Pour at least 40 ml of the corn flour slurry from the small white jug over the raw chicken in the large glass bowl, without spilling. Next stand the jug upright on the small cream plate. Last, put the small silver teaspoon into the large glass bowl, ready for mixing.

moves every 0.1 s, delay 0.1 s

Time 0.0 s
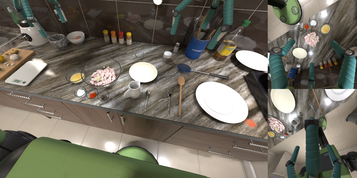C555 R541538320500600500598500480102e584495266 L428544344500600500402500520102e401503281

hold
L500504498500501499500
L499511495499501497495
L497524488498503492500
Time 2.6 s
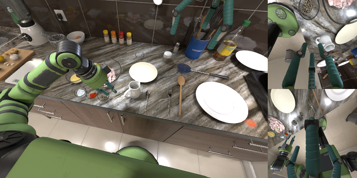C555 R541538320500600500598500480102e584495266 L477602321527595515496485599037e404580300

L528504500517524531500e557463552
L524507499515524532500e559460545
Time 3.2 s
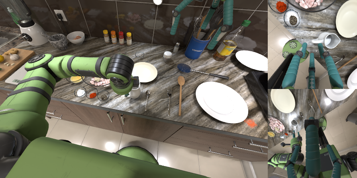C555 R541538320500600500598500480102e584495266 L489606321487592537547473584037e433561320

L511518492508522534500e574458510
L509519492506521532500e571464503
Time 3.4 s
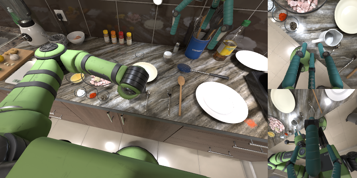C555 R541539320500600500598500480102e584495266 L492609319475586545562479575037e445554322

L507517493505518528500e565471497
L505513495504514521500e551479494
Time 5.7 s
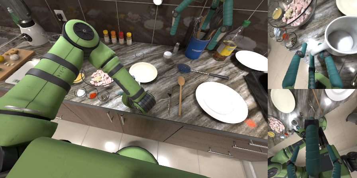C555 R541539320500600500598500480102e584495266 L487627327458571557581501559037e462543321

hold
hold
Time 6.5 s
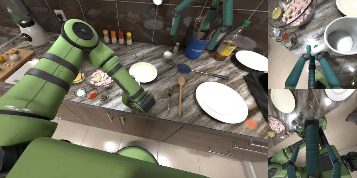C555 R541539320500600500598500480102e584495266 L487627327458571557581500559012e462543321

L500497500
L499493500
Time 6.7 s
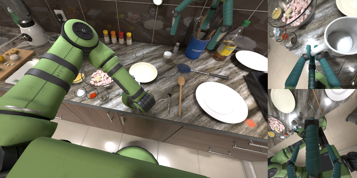C555 R541539320500600500598500480102e584495266 L487627327458571557581500559012e462543321

L496484502500501501500
L492476504500502502500
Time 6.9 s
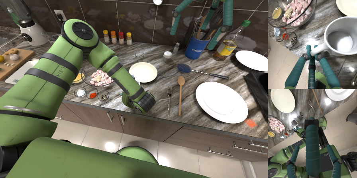C555 R541539320500600500598500480102e584495266 L486626327458571556581501559012e461542321

L486466508499503503500
L481459510498504504500
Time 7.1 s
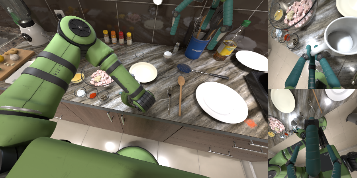C555 R541539320500600500598500480102e584495266 L485622328458571557581502558012e458538321

L476453514498505505500
L471451515497507506500
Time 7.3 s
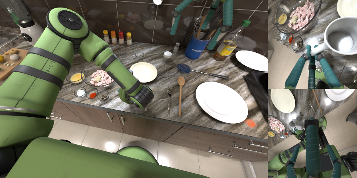C555 R541539320500600500598500480102e584495266 L482615330457571557583505556012e453532320

L467452518497508507500
L464455519497508507500
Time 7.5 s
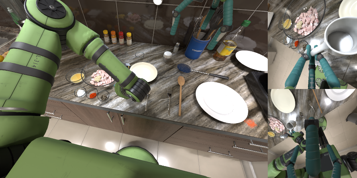C555 R541539320500600500598500480102e584495266 L477608332457570557585509552012e445526318

L461462521497508508500
L457469523496509508500
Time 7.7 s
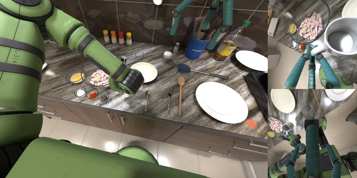C555 R541539320500600500598500480102e584495266 L471600336457570558587514548012e437521315

L453479526496510509500
L450486528495511509500e440504478
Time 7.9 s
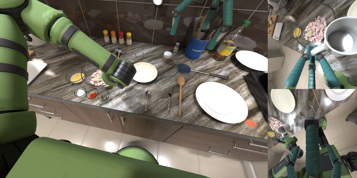C555 R541539320500600500598500480102e584495266 L464596340457569558588519543012e428518312

L448491529495511510500e435521479
L446493529495511510500e432532476
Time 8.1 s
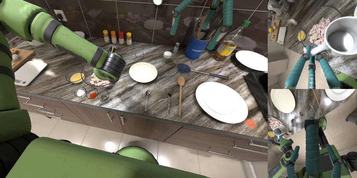C555 R541539320500600500598500480102e584495266 L456594344457568559589525537012e418520308

L445495530495511511500e437536474
L445495530496511511500e443538471
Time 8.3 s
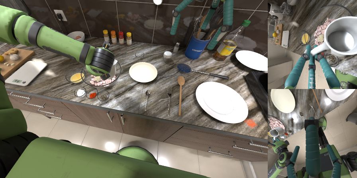C555 R541538320500600500598500480102e584495266 L448592349456568559590531531012e407526304

L446495529495511510500e450535469
L448495528496511510500e456533468
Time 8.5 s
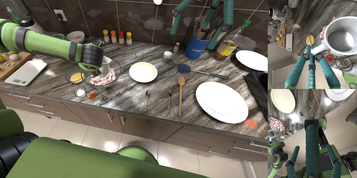C555 R541538320500600500598500480102e584495266 L439592354456567560589538524012e399531300

L454495525496510509500e467525472
L461496521497509507500e477519477
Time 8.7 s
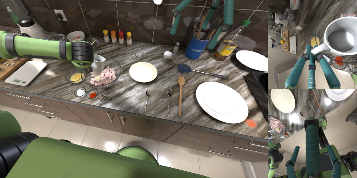C555 R541538320500600500598500480102e584495266 L430591359456566560588543518012e393536295

L472497515498506505500e485514484
L481497510499504503500e490511489
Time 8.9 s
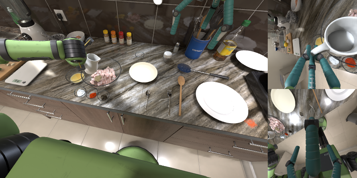C555 R541538320500600500598500480102e585495266 L424591362455565561587548513012e390538292

L491498505499503502500e494508494
L496499502
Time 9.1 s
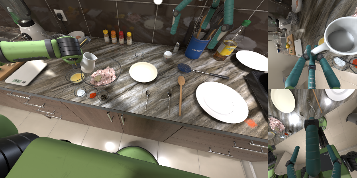C555 R541538320500600500598500480102e584495266 L421590364455565562586549511012e389540290

hold
hold
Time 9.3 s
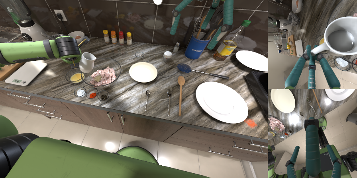C555 R541538320500600500598500480102e584495266 L420591364456565562586550509012e388541290

hold
hold
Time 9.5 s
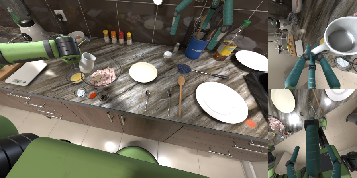C555 R541538320500600500598500480102e584495266 L420591364456565562586550509012e388541290

hold
L501498499
